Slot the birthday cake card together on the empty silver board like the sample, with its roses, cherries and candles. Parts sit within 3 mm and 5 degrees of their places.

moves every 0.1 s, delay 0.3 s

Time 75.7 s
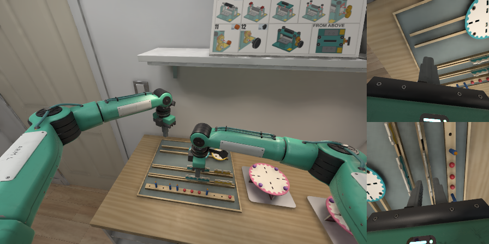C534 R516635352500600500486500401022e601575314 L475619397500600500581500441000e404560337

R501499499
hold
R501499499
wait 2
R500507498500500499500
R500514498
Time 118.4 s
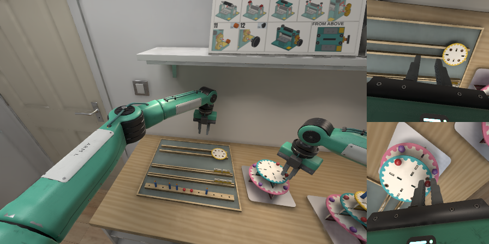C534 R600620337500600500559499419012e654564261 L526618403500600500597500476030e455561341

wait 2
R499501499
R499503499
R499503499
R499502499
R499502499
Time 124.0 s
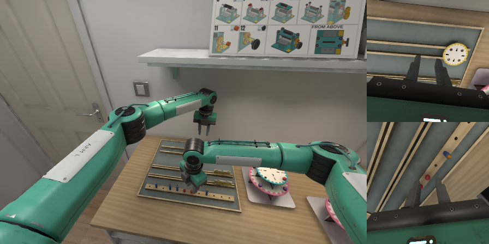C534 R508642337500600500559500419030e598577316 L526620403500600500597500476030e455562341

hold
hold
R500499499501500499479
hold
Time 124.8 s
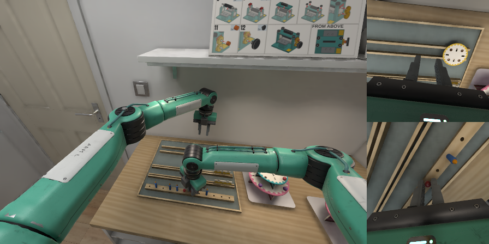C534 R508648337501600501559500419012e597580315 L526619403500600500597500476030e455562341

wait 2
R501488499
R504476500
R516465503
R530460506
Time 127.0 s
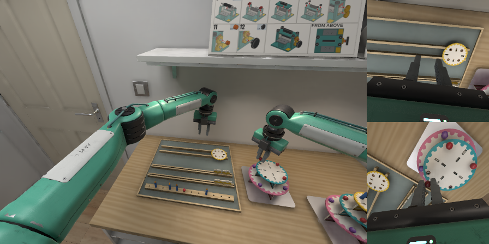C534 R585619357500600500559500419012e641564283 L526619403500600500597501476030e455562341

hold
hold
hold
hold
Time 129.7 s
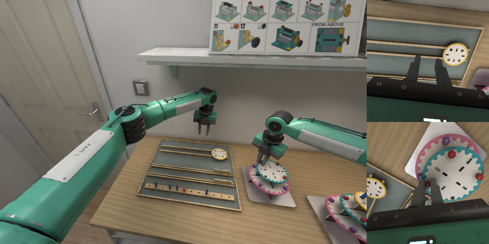C534 R586625357501600500559500419012e642565283 L526619403500600500597500476030e455562341

hold
hold
hold
R499499499500499500512
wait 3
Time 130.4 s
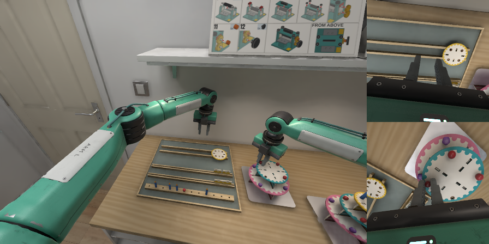C534 R586625357500600500559500419012e642565283 L526619403500600500597500476030e455562341

R496494498 L493497499
R491483497 L481493501500498500500
R477478494 L471493503500497500500
R456482490 L468500504500497500500
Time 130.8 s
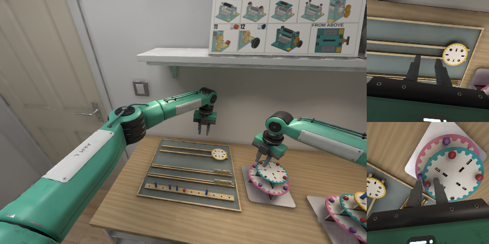C534 R586625357500600500560500420024e642565283 L526619403500600500597500476030e455562341

R441489487500500500506 L475505503500498500500
R436495485e474497530 L487504501
R436500484e470498531
R436502484e466501532
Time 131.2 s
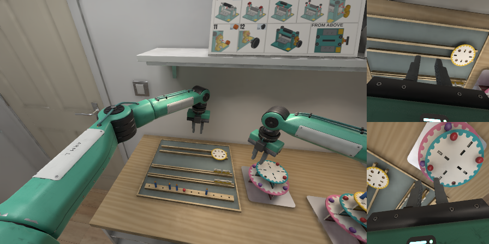C534 R576619355500600500560500420024e639563286 L516618404499600500598501479030e445562343

R435505483e463504532
R435507484
R436509485 L499499499500499499500
R436512485
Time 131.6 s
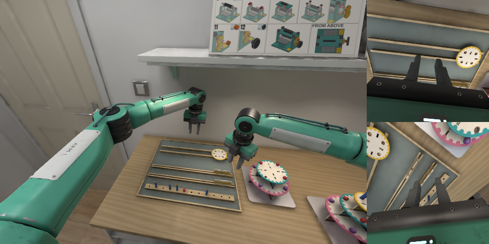C534 R549618349501600500560500420030e627562299 L513619404499600500598501480030e443563342

R438515485 L499499498500500500500
R442520486e453512521
R452524488
R470526492
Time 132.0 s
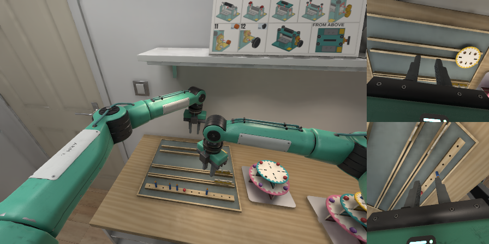C534 R522622343501600500560500420030e609565312 L514619405500600500598500481030e443563342

R485521496
R496510498 L501499499
hold
hold
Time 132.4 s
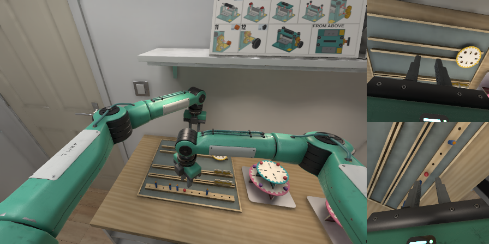C534 R502633338501600500560500420030e592571318 L514619404500600500598500480030e444563342

hold
hold
hold
R501499500
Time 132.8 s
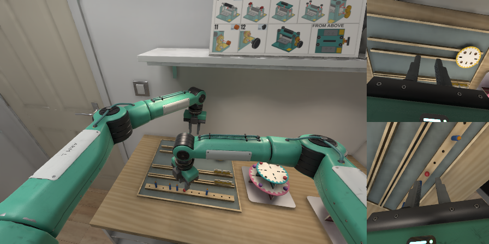C534 R500636338500600500560500420030e590573319 L514619404500600500598500480030e443563342

hold
R501499499
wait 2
R500507499
R499516500
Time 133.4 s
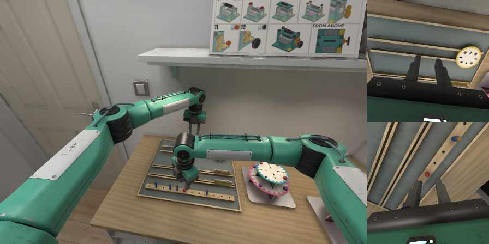C534 R501636338500600500560500420030e591573318 L514619404500600500598500480030e443563342

R499521500
R500521500
R500518499
R500513499
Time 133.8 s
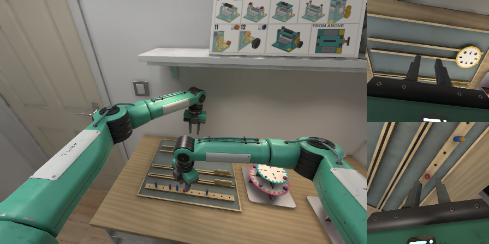C534 R500640338500600500560500420030e591575318 L514619404500600500598500480030e443563342

R500507499
R500502499
hold
R500499498500500499479
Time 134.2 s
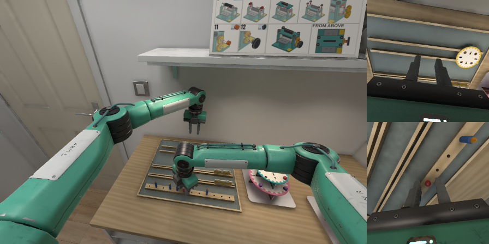C534 R501647339500600500560500420030e590579318 L514619404500600500598500480030e443563342

hold
R500499499
hold
hold
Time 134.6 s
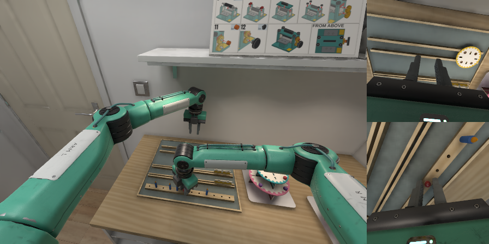C534 R501648338501600500560499420012e590580318 L514619404500600500598500480030e443563342

R500500499501500500496
hold
hold
R501488499
R505475499e507486500
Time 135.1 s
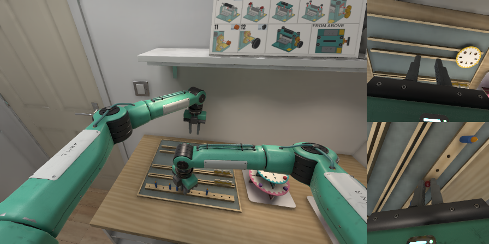C534 R501648339501600501560500420012e589580318 L514619404500600500598500480030e443563342

R518464499499500500500e519478497
R533459500e531475492
R547462500
R556468500
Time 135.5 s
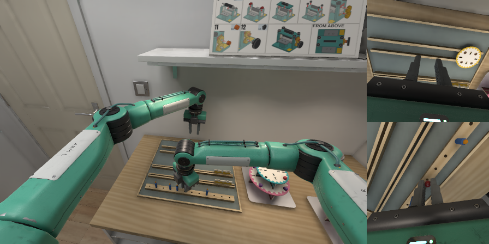C534 R502641338501600501560500420012e591577318 L514619404500600500598500480030e444563342

R560475500499500499500
R561479501
R562483501499500499500e546488468
R563486500499500499500
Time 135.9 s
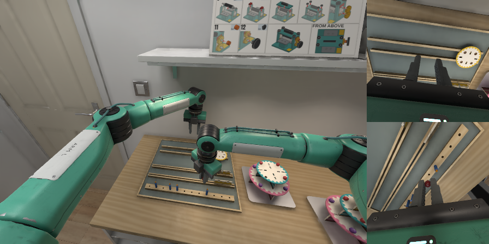C534 R523626339501600500560500420012e608567312 L514619404500600500598500480030e443563342

R563488501
R563490501499500499500
R563493501
R561496501e528498464
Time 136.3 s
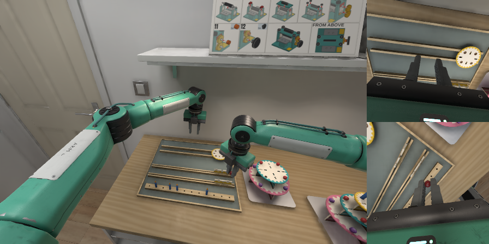C534 R550619339502600499560498420012e628562298 L514619404500600500598500480030e443563342

R550501500e520499472
R535506500500500498500e513502481
R518509500e505505492
R505507500e500503500
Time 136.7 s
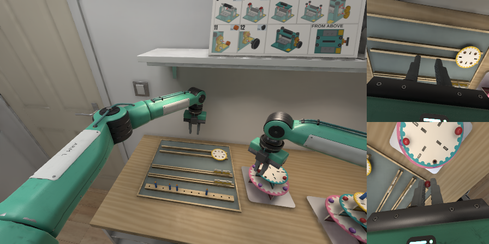C534 R577618340502600498560497420012e643563280 L513620405500600500598500480030e443564343

R499504499
R498502499
R498501499
hold
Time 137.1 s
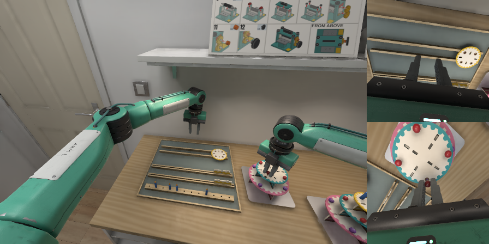C534 R584621340504600497560496420012e647563275 L513619405500600500598500480030e443563342

hold
hold
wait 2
R498499499
hold
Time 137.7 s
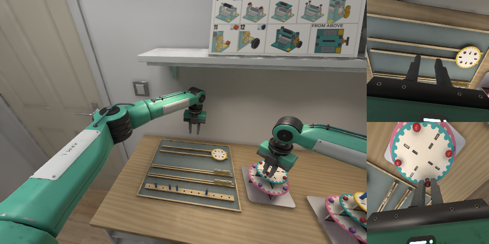C534 R584621340504600498560496420012e647563275 L514619405500600500598500480030e443563343

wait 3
R498500499500501500500
R498502498
R498503499
R499503499
R499502499
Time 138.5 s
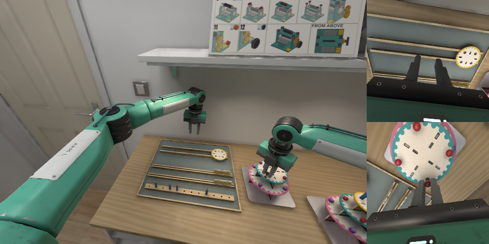C534 R583622340503600498559496420012e647563275 L514619405500600500598500480030e443563343

R499502499
R499503499
R500503499
R500503499
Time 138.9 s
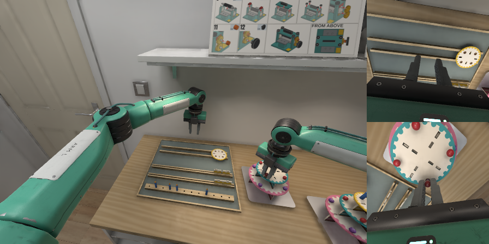C534 R583623340503600498559496419012e647564275 L514619405500600500598500480030e443563343

R499502499
hold
hold
hold
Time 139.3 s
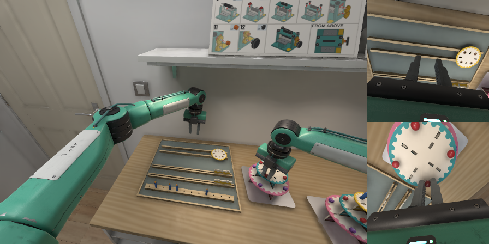C534 R584625340503600498559496420012e647564275 L514619405500600500598500480030e443563343

R499499499500500500512
hold
hold
hold
R498492499
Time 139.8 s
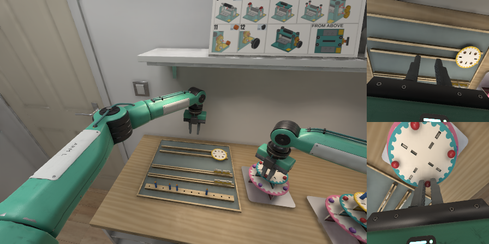C534 R584625340503600497559496420017e647565275 L514619405500600500598500480030e443563343

R497481500500502500500
R488475505500507501500
R473475513500514501500
R459483521501520500497e474493537
